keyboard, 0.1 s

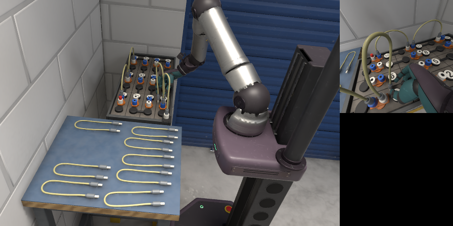R 22 748 1125, -29 74 -60, -80 16 57, 10, tips 15 29 124, 15 65 125, 7 43 74, -10 40 66, -21 39 60. Base. Camera 792, 5 61 79, 100 -9 0

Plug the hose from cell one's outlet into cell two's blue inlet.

> a2 f2 s3 q1
